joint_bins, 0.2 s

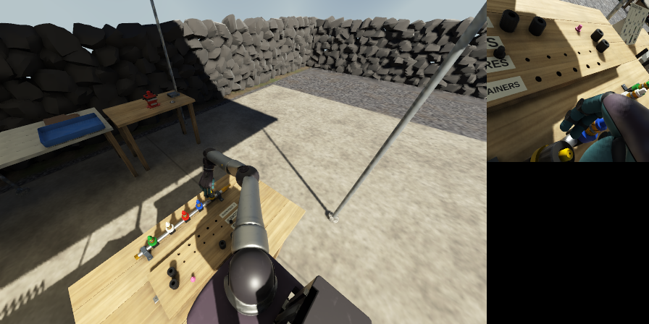R joints 46 95 72 39 129 -100 49, 565 -212 81, -1 -1 -100, -53 85 0, 49, tips 14 14 124, 24 79 125, 6 79 126, -10 41 62, -22 39 56. Torso joints 847. Base. Camera 1 91 887, 51 -53 -68, -72 -69 0

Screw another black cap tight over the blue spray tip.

118 118 118 139 107 107 68 129 128 128 128 128 128 128 128 128 128 128 128 128 128 128 129 128 128 128 128
